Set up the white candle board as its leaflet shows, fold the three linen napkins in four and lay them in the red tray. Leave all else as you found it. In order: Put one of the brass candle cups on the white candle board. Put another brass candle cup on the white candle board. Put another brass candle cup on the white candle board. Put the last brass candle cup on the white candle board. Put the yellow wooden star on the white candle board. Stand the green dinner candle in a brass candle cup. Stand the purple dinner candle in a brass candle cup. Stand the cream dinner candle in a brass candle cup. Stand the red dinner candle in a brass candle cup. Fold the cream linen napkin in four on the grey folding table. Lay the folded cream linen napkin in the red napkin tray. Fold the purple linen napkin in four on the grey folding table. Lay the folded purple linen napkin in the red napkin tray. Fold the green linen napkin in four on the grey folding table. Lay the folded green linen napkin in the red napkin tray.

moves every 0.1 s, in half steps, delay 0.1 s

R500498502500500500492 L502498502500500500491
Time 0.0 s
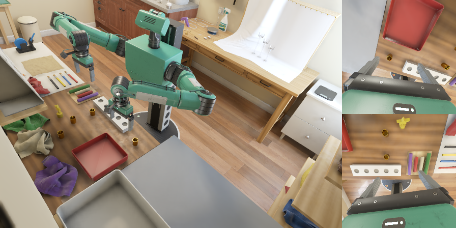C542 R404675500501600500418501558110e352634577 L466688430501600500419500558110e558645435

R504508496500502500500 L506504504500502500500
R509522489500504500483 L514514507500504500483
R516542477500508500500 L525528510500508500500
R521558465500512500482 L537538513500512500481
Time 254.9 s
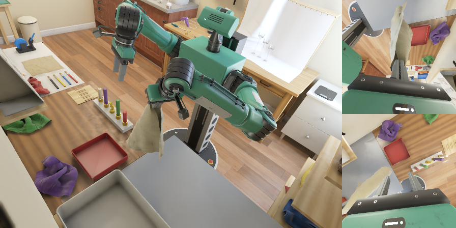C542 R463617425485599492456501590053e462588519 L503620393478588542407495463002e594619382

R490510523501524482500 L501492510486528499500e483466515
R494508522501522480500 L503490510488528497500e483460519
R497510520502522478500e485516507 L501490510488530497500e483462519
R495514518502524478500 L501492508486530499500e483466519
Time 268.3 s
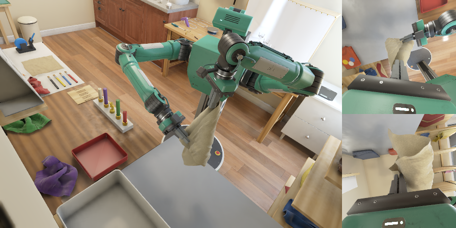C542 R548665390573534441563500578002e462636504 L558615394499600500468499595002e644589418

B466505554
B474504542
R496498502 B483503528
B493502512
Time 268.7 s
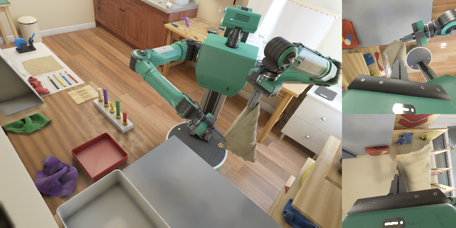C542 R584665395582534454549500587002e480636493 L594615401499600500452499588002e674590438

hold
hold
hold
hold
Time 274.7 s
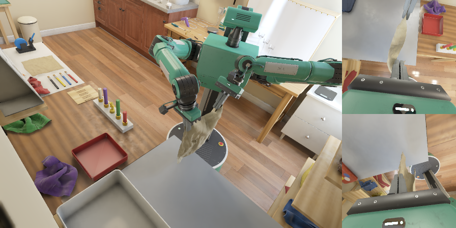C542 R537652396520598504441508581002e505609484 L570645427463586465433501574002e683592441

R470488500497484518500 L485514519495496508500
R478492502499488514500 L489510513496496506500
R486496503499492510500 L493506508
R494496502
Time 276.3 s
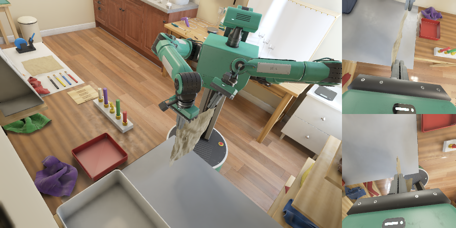C542 R529650395504600504430500572002e508607484 L566649431459582460430500572002e680591440

hold
hold
hold
R498500502 L502500502
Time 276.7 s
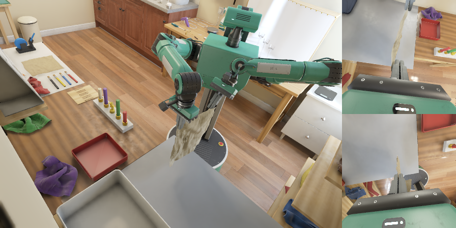C542 R529650395504600504431500572002e508607484 L566649431459582460430500572002e680591440

R496500498
R494500496 L502500502
R494500496 L504500502
R494500496 L504500502
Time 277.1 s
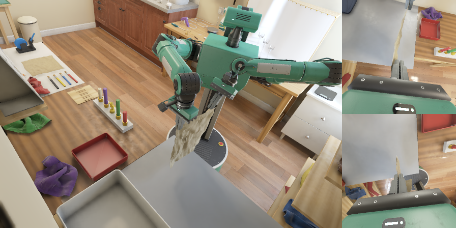C542 R528650394504600504430500572002e509607483 L566650431459582460430500572002e680592440

R494500496 L504500502
R504498506 L500498502
hold
hold
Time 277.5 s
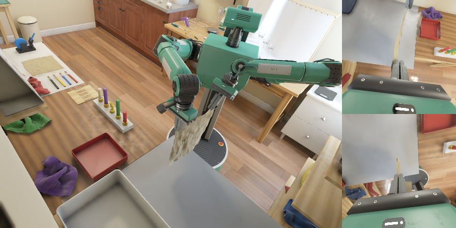C542 R528650393504600504431500572002e509608483 L566650431459582461431500572002e680592440

hold
R500498502
hold
hold
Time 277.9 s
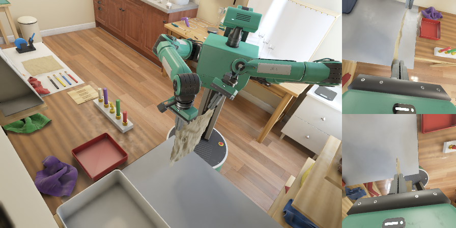C542 R528650394504600504431500572002e509608483 L566650431459582460430500572002e680592440

hold
hold
hold
hold
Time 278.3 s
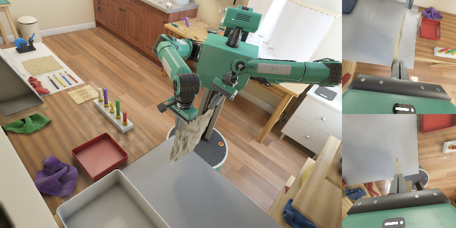C542 R528650394504600504431500572002e509608483 L566650431459582461430500572002e680592440

hold
L500498504498506498500
R500498502498498502500 L500498504496512496500
L500498502495518492500
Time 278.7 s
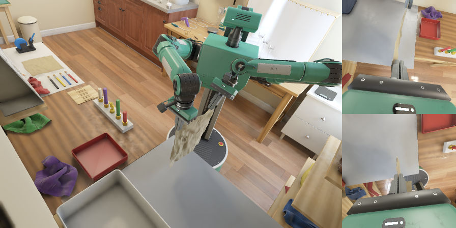C542 R528650394504600504431500572002e509608483 L566650431459582461432501573002e680592440

R500498502 L500498502495526488500
R498500500 L498498502495530486500
L498498500493530485500
R500500502 L498500500493530485500
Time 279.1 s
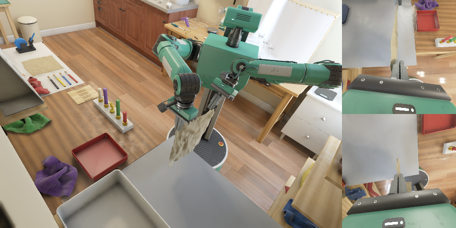C542 R528650393503600503430500571002e509608483 L566650431459584466447509584002e680594439

R500498502 L498500502493532485500e494506496
L498498502493532485500
R500498502 L500498502493532485500
R498498502 L500500502493532485500
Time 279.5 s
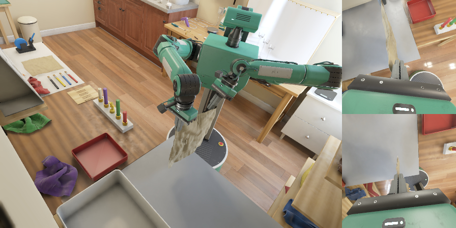C542 R528650393503600503430500571002e510608483 L565650430461587471470518594002e679595438

L498498502493532485500
R498498502 L498498502493530485500
R498498502 L498498502493530485500
L500498502493532485500
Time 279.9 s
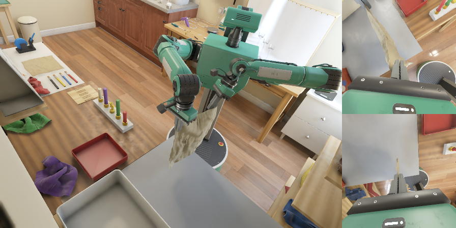C542 R527650392503600503430500571002e510608482 L565650430464590476496525597002e678597437

R500500502 L500500500493532485500e486504495
L500500500493532485500
R498498502 L500498502493532485500
R498498502 L500498502493530485500
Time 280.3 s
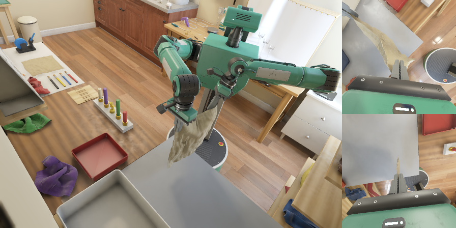C542 R527650392503600503430500571002e510608482 L565650430469593479522528593002e675598436

L498498500493530485500
R500498502 L500500500493532485500
L500498500493532485500e482502499
R500500502 L500498500493530485500
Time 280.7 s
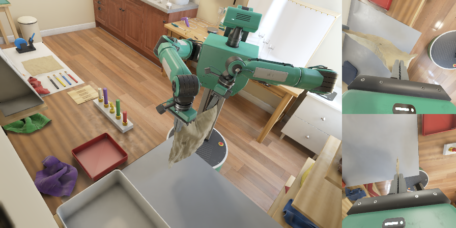C542 R527650392503600503430500571002e511608482 L565650430475595482547529583002e672599435

R500498502 L500498500493532485500
R498498502 L500498500495532488500
R498500500 L500500500495532490500
L500500502497534492500
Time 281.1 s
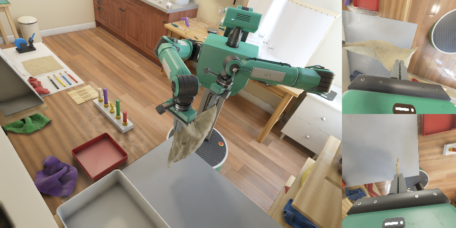C542 R526650391503600503430500571002e511609482 L565650429480597483569526568002e669599435

L500498502496534494500e494508496
R500498502 L500498502496534494500
L502500504498534494500
R500498502 L500500502498534494500
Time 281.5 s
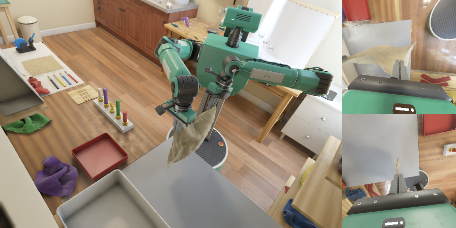C542 R526651391503600503430500571002e512609481 L565650429482597485585523547002e668601434

L500500500496534494500
R500500502 L500500502496534494500
R500500502 L502498504496534494500e492508495
R500498502 L502498502498534494500
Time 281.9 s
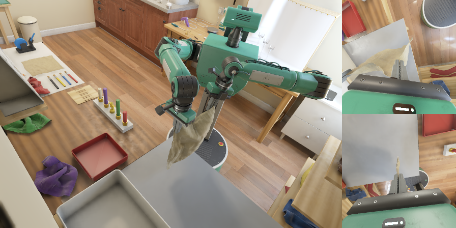C542 R526651390503600503430500571002e512609481 L564651429483598489596519522002e667604432

R500498502 L500500502498536494500
R500500502 L500500502496536494500
R498500502 L502500502497534492500e490504499
L502498502497534492500
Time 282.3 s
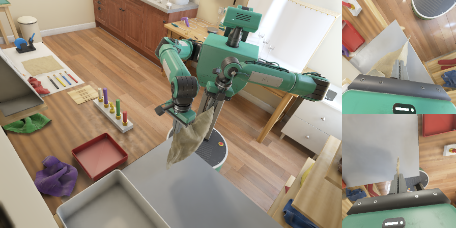C542 R526651390503600503430500571002e512609481 L564651429485598491599515495002e666605432

R500498502 L500498502498534494500
R500498502 L500500502498534494500
R500500502 L502500500496534494500
R498500502 L502498500496534494500
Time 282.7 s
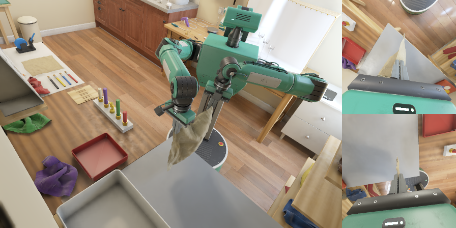C542 R525651390503600503430500571002e513610480 L565651429488599494595509469002e664607431

L502498502498534494500e490506497
L500500502498534494500
R500498502 L502500502496534494500
L502500502496530494500
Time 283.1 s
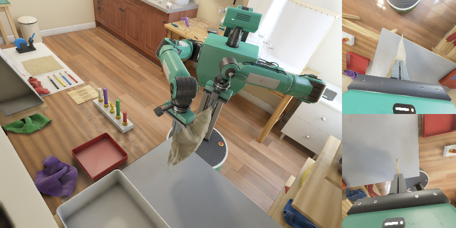C542 R525651389503600503430500571002e513610480 L565651428491599495584504446002e662608431

R500500502 L500498502498526496500
L500498502498518496500
R500498502 L502498502498512498500
hold
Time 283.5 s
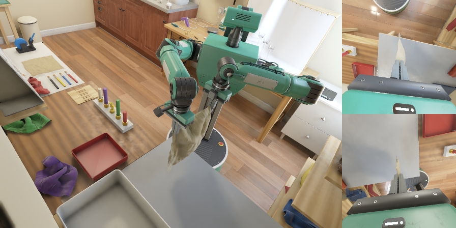C542 R525651389503600503430500571002e514610480 L565651428494600494572500430002e660609430

L502498502500502500500
hold
hold
hold
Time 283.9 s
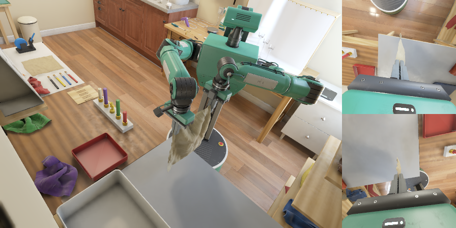C542 R525651389503600503430500571002e514611480 L565651428494600494570500428002e660609430

hold
hold
R502498506
hold
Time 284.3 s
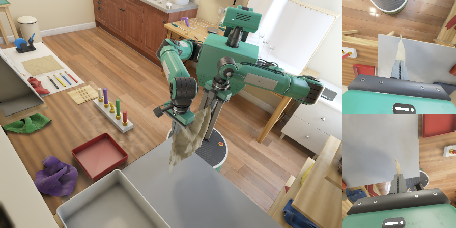C542 R525651389503600503430500571002e514610480 L565651428494600494570500428002e660609430

hold
hold
hold
L504498504
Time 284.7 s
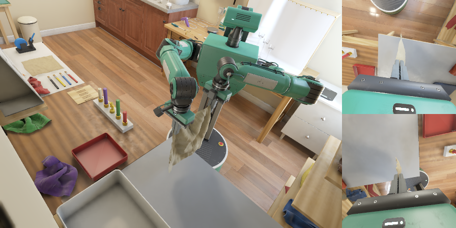C542 R525651389503600503430500571002e514610480 L565651428494600494570500428002e660609430

L507498509
L509498511
L509498511e506496502
L507498511
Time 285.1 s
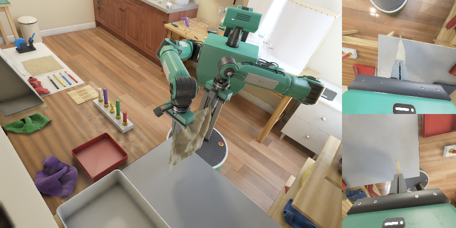C542 R525651389503600503430500571002e514610480 L566651429494600494570500428002e662609430

L507498511
L507498509
L507498509
L509498511
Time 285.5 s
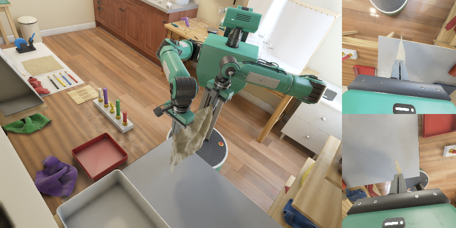C542 R525651389503600503430500571002e514611480 L568651431494600494570500428002e663608431

L509498511
L507498509
L507498509
L507498511
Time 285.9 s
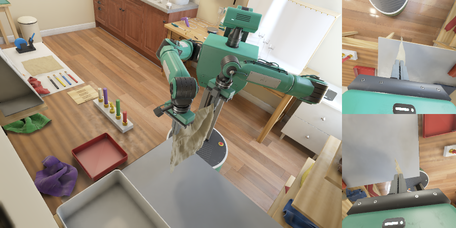C542 R525651389503600503430500571002e514611480 L569651432494600494570500428002e665608431

L507498511
hold
hold
hold
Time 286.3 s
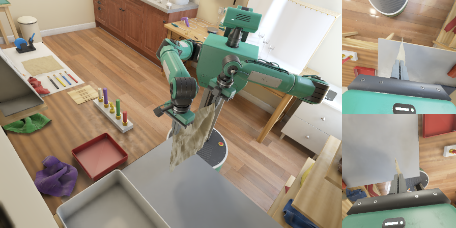C542 R525651389503600503430500571002e514611480 L571651434494600494570500428002e666608431

hold
hold
hold
hold
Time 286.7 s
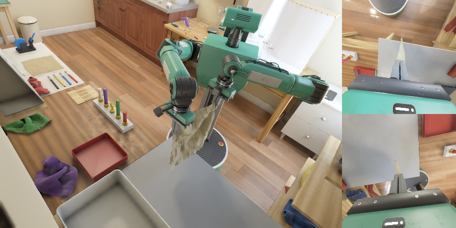C542 R525651389503600503430500571002e514611480 L571651434494600494570500428002e666608431

hold
hold
hold
R498510504500500498500 L500510502
